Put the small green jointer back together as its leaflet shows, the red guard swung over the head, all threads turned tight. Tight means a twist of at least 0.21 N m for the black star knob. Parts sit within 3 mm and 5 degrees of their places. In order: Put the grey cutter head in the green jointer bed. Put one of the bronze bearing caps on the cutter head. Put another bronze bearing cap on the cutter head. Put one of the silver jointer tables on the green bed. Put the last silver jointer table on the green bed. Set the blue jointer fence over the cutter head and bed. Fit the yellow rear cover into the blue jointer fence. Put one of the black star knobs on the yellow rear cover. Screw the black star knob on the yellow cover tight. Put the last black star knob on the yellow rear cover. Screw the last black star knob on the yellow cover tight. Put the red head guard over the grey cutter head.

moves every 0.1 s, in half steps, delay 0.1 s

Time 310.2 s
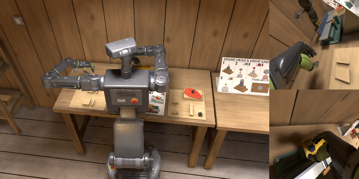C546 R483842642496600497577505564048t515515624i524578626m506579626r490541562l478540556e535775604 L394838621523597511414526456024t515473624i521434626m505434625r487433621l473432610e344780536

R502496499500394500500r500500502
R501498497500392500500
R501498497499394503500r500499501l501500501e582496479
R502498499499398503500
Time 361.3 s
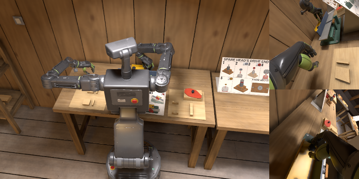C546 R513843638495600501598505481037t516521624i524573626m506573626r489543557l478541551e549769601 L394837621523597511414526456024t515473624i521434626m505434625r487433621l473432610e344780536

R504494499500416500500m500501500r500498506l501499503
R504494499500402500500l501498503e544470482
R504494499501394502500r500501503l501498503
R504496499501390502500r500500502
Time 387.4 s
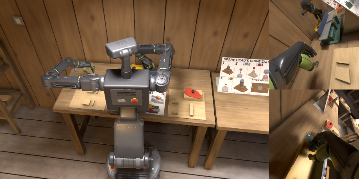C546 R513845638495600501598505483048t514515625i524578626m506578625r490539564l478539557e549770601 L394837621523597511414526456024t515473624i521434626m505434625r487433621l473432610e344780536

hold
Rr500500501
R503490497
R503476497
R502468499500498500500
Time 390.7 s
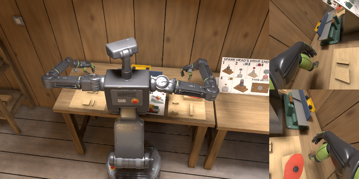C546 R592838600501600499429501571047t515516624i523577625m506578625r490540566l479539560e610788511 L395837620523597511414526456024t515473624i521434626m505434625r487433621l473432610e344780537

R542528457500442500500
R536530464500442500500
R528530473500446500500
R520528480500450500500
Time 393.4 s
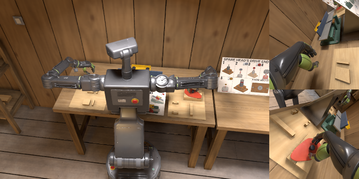C546 R605862586500600500400500496041t515519625i523576626m506575625r490540566l479539560e612780528 L395837621523597511414526456024t515473624i521434626m505434625r487433621l473432610e344780537

hold
Rt500506500i500493500m500495500
Rt500505500
Rt500505500i500493500m500495500
Rt500505500i500493500m500495500
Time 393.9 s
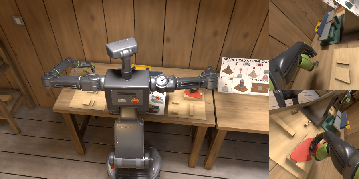C546 R605862586500600500400500496032t515523624i523570626m506571625r490540566l478539560e612780528 L395837621523597511414526456024t515473624i521434626m505434625r487433621l473432610e344780537

Ri500493500m500495500
Rt500504500i500493500m500495500
Rt500505500i500493500m500495500
Rt500505500i500498499m500495500
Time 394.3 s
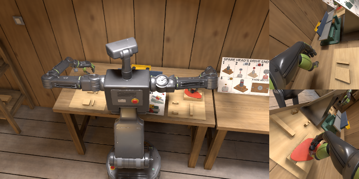C546 R605862586500600500400500496022t515527625i524563626m506565625r490540566l478539560e612780528 L395837621523597511414526456024t515473624i521434626m505434625r487433621l473432610e344780537

Rt500505500m500495500
Rt500500499m500495500
Rm500495500
Rt500504499i500498500m500499499
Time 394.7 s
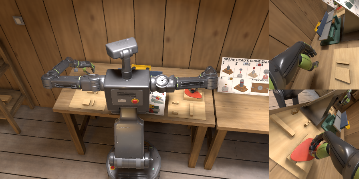C546 R605862586500600500400500496017t515529625i524562625m506560626r490540566l478539560e612780528 L395837621523597511414526456024t515473624i521434626m505434625r487433621l473432610e344780537

Rt500510498i499496499m500498498r500500498l500500498
Rt501514497i499495498m500496497r500500497l501500497
Rt501512497
Ri499495498r500500497l501501497
Rr500500497
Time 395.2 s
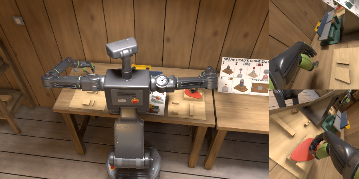C546 R605862586500600500400500496014t515531624i524562625m506560625r490540564l479539557e612780528 L395837621523597511414526456024t515473624i521434626m505434625r487433621l473432610e344780537

Ri499494499m500495498r500500497l500500498
Rt501511497r500500497l500500498
R499494498t501512497r500500497l500500498
R499482498i499494498l500501498
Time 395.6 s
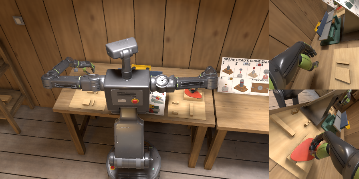C546 R605862586500600500400500496014t515531624i524561626m506560625r490540560l479540554e612780528 L395837621523597511414526456024t515473624i521434626m505434625r487433621l473432610e344780537

R497466499t501513497i499493498m499494498r500501497l500501498
R495454498t501514496i499492497m499493497l500501498
R490446495
R472444493500498500500r499501499l500501499
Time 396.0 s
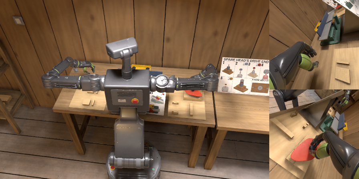C546 R605855586500600500400500496013t515532624i524561625m506559625r490541557l478541552e612781525 L395837621523597511414526456024t515473624i521434626m505434625r487433621l473432610e344780537

R450448493500494500500
R427452493500492500500
R410456492500494500500r500502499
R401460496500496500500
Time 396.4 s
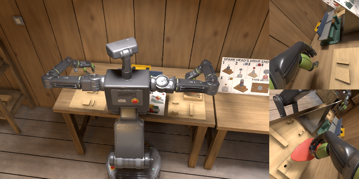C546 R592844585500600500400500491013t515532624i524561625m506559625r490542556l478542551e612783519 L395837621523597511414526456024t515473624i521434626m505434625r487433621l473432610e344780537

R399466498498496501500
R396472502499494503500
R396474508501496502500
R398476512501496502500
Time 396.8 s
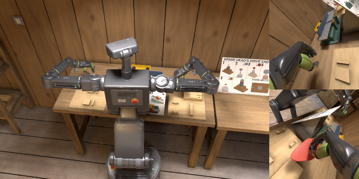C546 R569838585500600500401500488013t515532624i524561625m506559625r490543556l478542551e612782520 L395837620523597511414526456024t515473624i521434626m505434625r487433621l473432610e344780537

R397480514501496502500
R395482517500496500500
R397482521500496500500
R397486527501496502500
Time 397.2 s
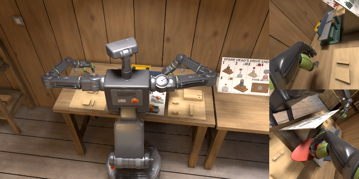C546 R547834589501600500401501484013t515532624i524561625m506559625r490543556l478542551e611777533 L395837621523597511414526456024t515473624i521434626m505434625r487433621l473432610e344780537

R400488530
R401490532501496502500
R400492534501496502500e449468606
R402494540501496502500e441470602
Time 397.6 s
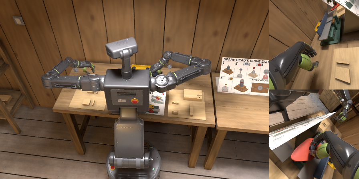C546 R524832596501600500402501481013t515532624i524561625m506559625r490543556l478542551e606771555 L395837621523597511414526456024t515473624i521434626m505434625r487433621l473432610e344780537

R405496543501496502500e435480596
R416504543501494502500e433492586
R428510541501494502500e437500572
R450512531503496501500e452502549
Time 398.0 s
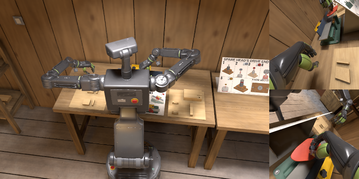C546 R504833605501600499403500477013t515532624i524561625m506559625r490543556l478542551e592766576 L394837621523597511414526456024t515473624i521434626m505434625r487433621l473432610e344780537

R469510520503496501500
R486504509
hold
hold
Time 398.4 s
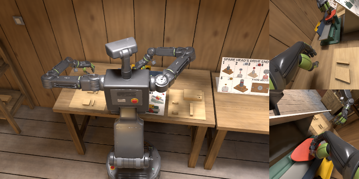C546 R498835609500600500403500475013t515532624i524561625m506559625r490543556l478542551e584767584 L394837621523597511414526456024t515473624i521434626m505434625r487433621l473432610e344780536

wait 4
R503498497
hold
hold
R504496499
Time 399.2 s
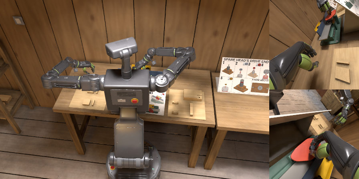C546 R498835609500600500403500475013t515532624i524561625m506559625r490543556l478542551e584767584 L394837621523597511414526456024t515473624i521434626m505434625r487433621l473432610e344780536

hold
R502500499499500503500
R503504501497500503500
R504508501497500503500
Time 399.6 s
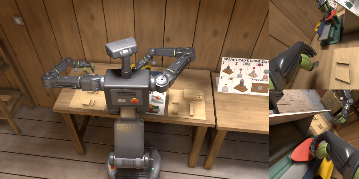C546 R498836609499600499403499475013t515532624i524561625m506559625r490543556l478542551e584768583 L394837621523597511414526456024t515473624i521434626m505434625r487433621l473432610e344780537

R504512499
R503514497
R501512497
R501510497
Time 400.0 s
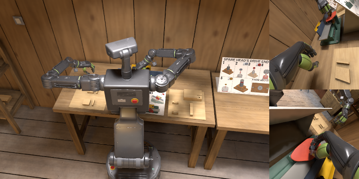C546 R498839610498600498403498475013t515532624i524561625m506559625r490543556l478542551e585770584 L394837621523597511414526456024t515473624i521434626m505434625r487433621l473432610e344780537

hold
hold
Rm501495498
hold
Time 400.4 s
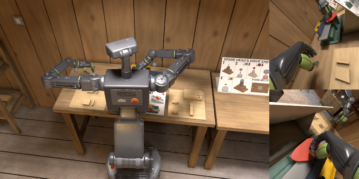C546 R498840610498600498403498475013t515532624i524561625m506559625r490543556l478542551e584771584 L394837621523597511414526456024t515473624i521434626m505434625r487433621l473432610e344780537

R501500497
R501510497
R501518497499500498500
R501518497
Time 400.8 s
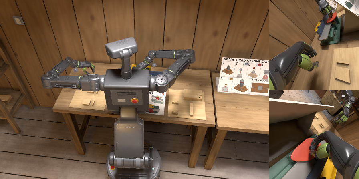C546 R498842609498600498403498475013t515532624i524561625m507560625r490543556l478542551e584772584 L394837621523597511414526456024t515473624i521434626m505434625r487433621l473432610e344780536

R501512497497500499500
R501504497
hold
hold
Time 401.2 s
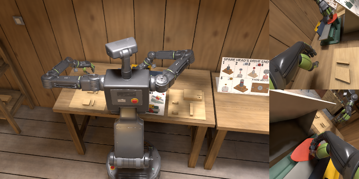C546 R498845609499600497403499475013t515532624i524561625m507560625r490543556l478542551e583774585 L394837621523597511414526456024t515473624i521434626m505434625r487433621l473432610e344780536

R504496499502504499500
R505496502502510499500
R506498504500514500500e503492497
R508498505500518500500
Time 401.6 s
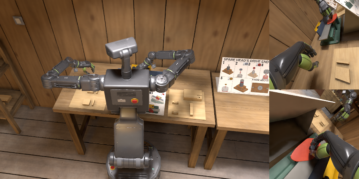C546 R498845610499600498402499480013t515532624i524561625m507560625r490543556l478542551e584773585 L394837621523597511414526456024t515473624i521434626m505434625r487433621l473432610e344780536

R509496507500520500500t502514495i498491497m499494497
R508496505500518500500
R508496504501514502500
R505496502501510502500
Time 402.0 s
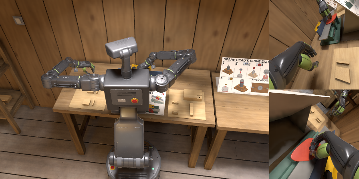C546 R500845612499600498400499493013t515532624i524561625m506559625r490543556l478542551e585771583 L394837621523597511414526456024t515473624i521434626m505434625r487433621l473432610e344779537

R503498501500506500500
hold
hold
R501496497
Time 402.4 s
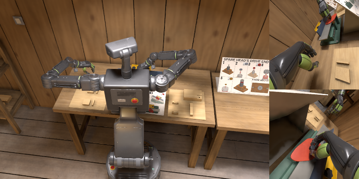C546 R500845613499600498400499497013t515532624i524561625m506559625r490543556l478542551e586771582 L394837621523597511414526456024t515473624i521434626m505434625r487433621l473432610e344779537

hold
hold
Rt501507498i499496499m500497499
Rt500501500i500499500m500499500
Rt500498500i500502500m500502500
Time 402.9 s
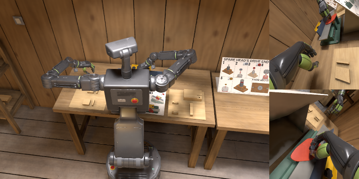C546 R500845612499600498400499497014t515532624i524561625m506560625r490543556l478542551e586771582 L394837621523597511414526456024t515473624i521434626m505434625r487433621l473432610e344779537

Rt500496500i500504500m500504500
Rt500490500i500511500m500512500r500499502l500499501
Rt500490500m500512500r500497503l501498505
Rt500494500i500506500m500508500r500499505l500499503
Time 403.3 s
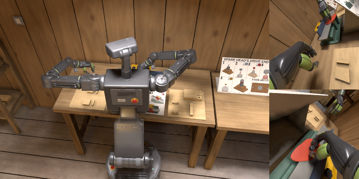C546 R500844612499600498400499497028t515525624i524569626m506567625r490542557l478541552e586771582 L394837621523597511414526456024t515473624i521434626m505434625r487433621l473432610e344779537

Rr500499503l501499506
Rr500501505l500499504
Rr500499505
Rr500499505
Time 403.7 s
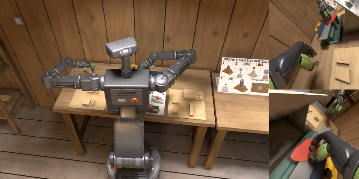C546 R500845612499600498400499497036t515521624i524572626m506573625r490541562l478540558e586771582 L394837621523597511414526456024t515473624i521434626m505434625r487433621l473432610e344779537

Rl501500501
hold
hold
R501492497e496492501
R503478497e497486499
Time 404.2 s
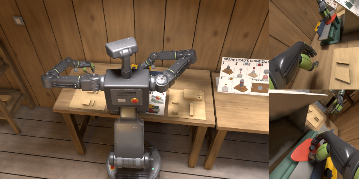C546 R500845612499600498400499497036t515521624i524572626m506573625r490540566l479539559e586771582 L394837621523597511414526456024t515473624i521434626m505434625r487433621l473432610e344779537

R508458497e504482492
R514442497e513476483
R531434493e523476470
R556432490e537482455
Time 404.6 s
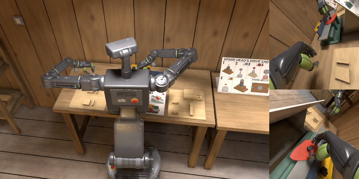C546 R501837612499600498400499497036t515521624i524572626m506573625r490540566l479539559e588766580 L394837621523597511414526456024t515473624i521434626m505434625r487433621l473432610e344780537

R576436487e548490440
R591446486e548498433
R599458485e547506430
R601470485e542512429
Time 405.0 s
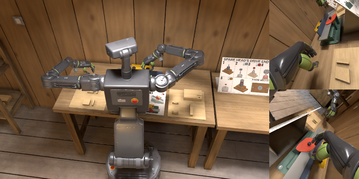C546 R517823610498600498400498497036t515521624i524572626m506573625r490540566l479539559e598764567 L394837621523597511414526456024t515473624i521434626m505434625r487433621l473432610e344780537

R593484487
R579498488
R560510491
R540518494
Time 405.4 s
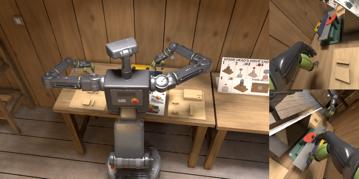C546 R536819607498600498400498497036t515521624i524572626m506573625r490540566l479539559e606768553 L395837620523597511414526456024t515473624i521434626m505434625r487433621l473432610e344780537

R522516496
hold
R503500497
R501498497
